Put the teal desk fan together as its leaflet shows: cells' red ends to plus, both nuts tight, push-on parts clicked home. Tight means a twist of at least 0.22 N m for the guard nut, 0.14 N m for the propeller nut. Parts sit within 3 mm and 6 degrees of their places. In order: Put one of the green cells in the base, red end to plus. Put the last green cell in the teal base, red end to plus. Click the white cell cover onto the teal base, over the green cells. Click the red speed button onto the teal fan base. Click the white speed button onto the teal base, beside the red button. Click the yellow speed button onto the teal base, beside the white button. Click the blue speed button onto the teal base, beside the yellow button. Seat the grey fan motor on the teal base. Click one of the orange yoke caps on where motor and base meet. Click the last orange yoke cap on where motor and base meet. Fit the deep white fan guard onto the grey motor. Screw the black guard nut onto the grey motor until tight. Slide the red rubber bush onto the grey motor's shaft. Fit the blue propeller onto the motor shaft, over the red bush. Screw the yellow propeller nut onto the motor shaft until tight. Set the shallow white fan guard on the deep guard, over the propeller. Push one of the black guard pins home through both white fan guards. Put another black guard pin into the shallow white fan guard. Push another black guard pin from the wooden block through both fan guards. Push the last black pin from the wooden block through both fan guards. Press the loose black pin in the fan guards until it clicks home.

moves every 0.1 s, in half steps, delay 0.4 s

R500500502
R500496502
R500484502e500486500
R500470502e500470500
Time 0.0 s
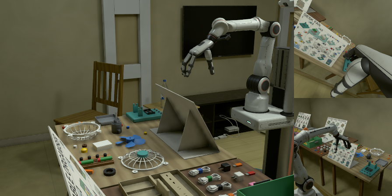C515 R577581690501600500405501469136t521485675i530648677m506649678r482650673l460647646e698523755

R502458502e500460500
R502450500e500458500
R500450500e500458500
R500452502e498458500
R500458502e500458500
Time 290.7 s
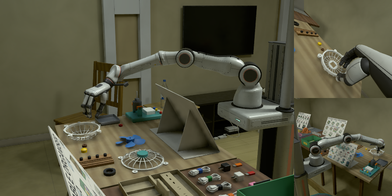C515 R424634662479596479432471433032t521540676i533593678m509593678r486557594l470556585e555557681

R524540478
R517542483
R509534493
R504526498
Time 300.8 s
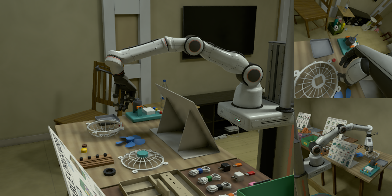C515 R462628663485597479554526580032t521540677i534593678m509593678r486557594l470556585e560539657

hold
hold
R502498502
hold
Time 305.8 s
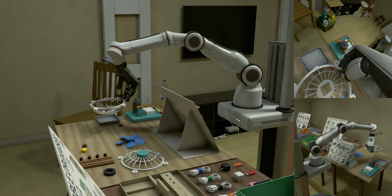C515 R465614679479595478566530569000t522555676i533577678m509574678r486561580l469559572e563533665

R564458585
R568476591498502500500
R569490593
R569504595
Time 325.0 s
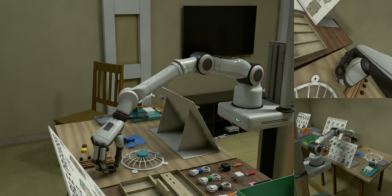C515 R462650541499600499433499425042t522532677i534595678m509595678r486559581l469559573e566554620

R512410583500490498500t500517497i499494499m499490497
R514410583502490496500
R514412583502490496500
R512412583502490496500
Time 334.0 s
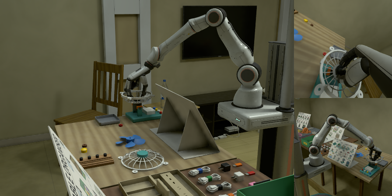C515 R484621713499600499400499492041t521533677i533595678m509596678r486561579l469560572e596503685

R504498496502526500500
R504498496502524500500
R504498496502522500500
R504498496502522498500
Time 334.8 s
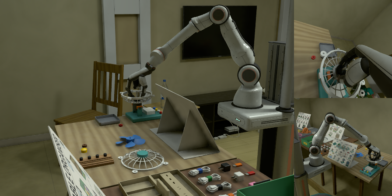C515 R484622713498600500407498536041t521533677i533596678m509596678r486561579l469560572e600500678

R504498498502536500500i499493498m499487495
R504498498500542500500
R504498498500554500500
R504498498502566498500
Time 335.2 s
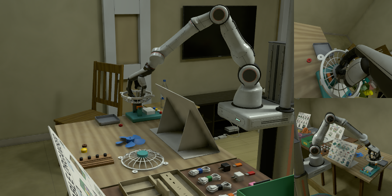C515 R484622713498600500417499556041t521534677i533596678m509596678r486561579l469560572e599500676

R504496496502570498500
R502496496502572498500
R502496498502572498500
R504496498500570500500
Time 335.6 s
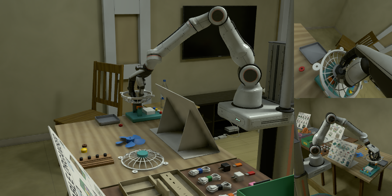C515 R484622714498600500445499583041t522533677i533596678m509596678r486561579l469560572e594502673

R504496498500570500500
R504496498500572498500
R502496496500572498500
R502498496500570498500
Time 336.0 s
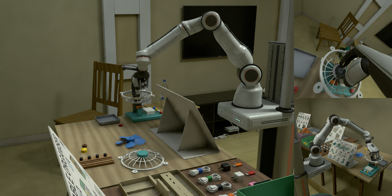C515 R484622714499600501496499600041t522533677i533596678m509596678r486561579l469560572e584509670

R504496498498568498500t498514497
R504496498498570498500
R504498498498570500500
R504498498500564500500
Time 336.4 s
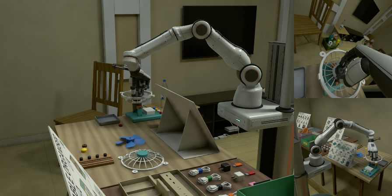C515 R485622714499600501542499591041t523533677i533596678m509596678r486561579l469560572e574518671

R504498496498550500500
R504498496498534500500
R504498496498516500500
hold
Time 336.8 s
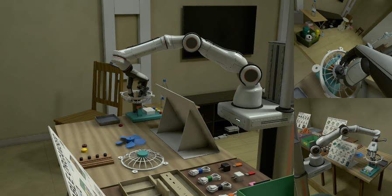C515 R485622714500600501582499558041t522533677i533595678m509595678r486561579l469560572e563535675

hold
Rt498512497i499495499m500490496
Rt499505499i500498500m500496499
Rt500499500i500501500m500501500
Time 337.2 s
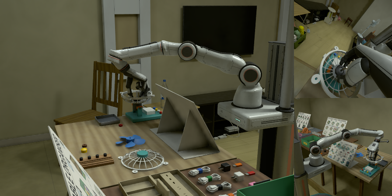C515 R485622714501600501592499539041t522533677i533595677m509595678r486561579l469560572e558547678

R502498496i500501500
Rt500499500i500502500m500502500
Rt500498500i500502500m500502500
Rt500495500i500504500m500504500r500500501l500500501
Rt499494500i500509500m500509500r500499502l500499502
Rt499496500i500509500m500507500r500497508l501497507
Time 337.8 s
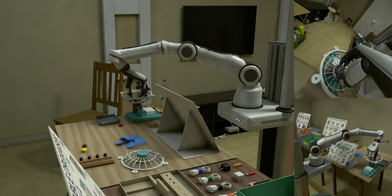C515 R485622714501600501592499539044t522531677i534597678m509597678r486561579l469560572e558547678

Ri500505500r500498505l502495507
R504498500500498500500r500496506l501498507
R504498500500484500500t500501500i500499500r500497505l500500504
R502498500500464500500l500501504
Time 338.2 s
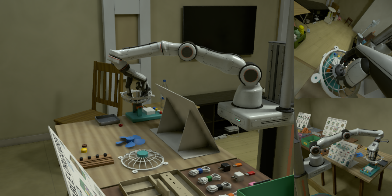C515 R485622713501600501592499539057t522526677i534604678m509604678r486560581l468559573e558547678

R500496498500446500500r500500503
R500494496500434500500r500501502l501500502
R500494496502426502500r500501502
R500494496502420502500r500501502
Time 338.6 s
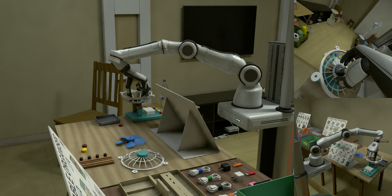C515 R485622714501600500588499547059t522526677i534607678m509606678r486555590l469556582e558545677

R502494496502414500500
R504494498502410500500
R504496496500408502500
R504496498500408502500
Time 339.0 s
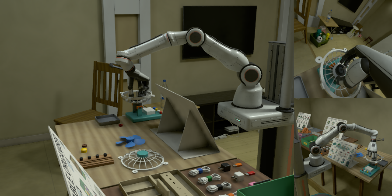C515 R484622713501600500554499584059t522526677i534606678m509606678r486556593l470556584e567528672

R504496498502408502500
R504496498502414502500
R504496498500420502500
R504496500498426502500
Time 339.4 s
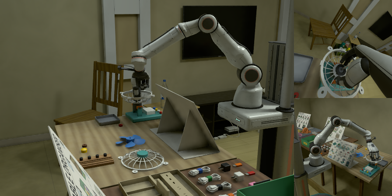C515 R484622713501600500481500598059t522526677i534606678m509606678r486557594l470556584e586507671

R504496500498440502500
R504496502500454502500
R502496502500464504500
R502496502498472502500
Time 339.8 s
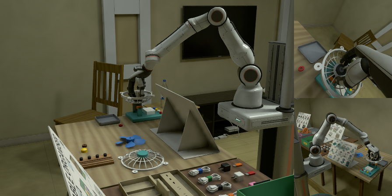C515 R485622712501600501432500574059t522526677i534606678m509606678r486557594l470556584e595502673

R504498502498476502500
R502498502500476502500
R502498502500478500500
R502498500498478500500
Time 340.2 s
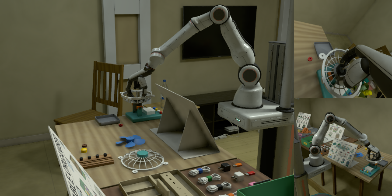C515 R485622712500600501411500546059t522526677i534606678m509606678r486557594l470556584e599499677

R502498500498478502500
R502498500500476502500
R502498500500474500500
R502498500498470500500
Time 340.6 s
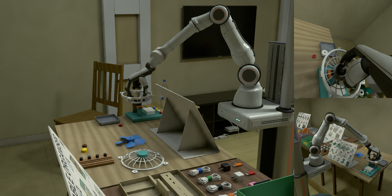C515 R485622713500600501405500531059t522526677i534606678m509606678r486557594l470556584e600500678

R502498500498468500500
R502498500498462500500
R502498500498452500500
R502498502498444502500
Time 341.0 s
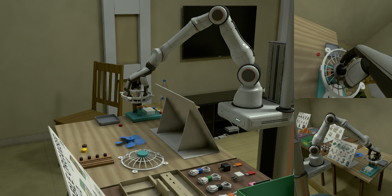C515 R485622713500600501401499513059t522526677i534606678m509606678r486557594l470556584e599500680

R504498500498438500500
R504498500498426500500
R502500502498414498500
R502500504498412498500
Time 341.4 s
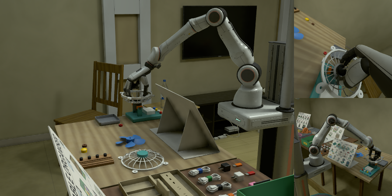C515 R485622713499600501402500480059t522526677i534606678m509606678r486557594l470556584e597503685

R504500502498414498500
R506500500498428496500
R504502500498446496500
R504502500500470496500
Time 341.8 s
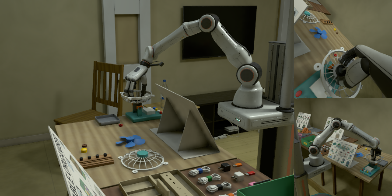C515 R484622713498600501429499429059t522526677i534606678m509606678r486557594l470556584e589511693

R504500500500490496500
hold
hold
hold
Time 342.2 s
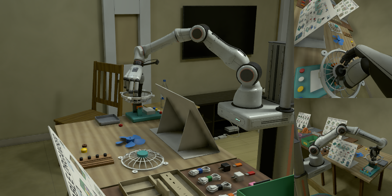C515 R484622713498600499471498404059t522526677i534606678m509606678r486557594l470556584e578525699

hold
R504498500
R504500500500500498500t500503500i500498500m500497500
Rt500505500i500495500m500495500
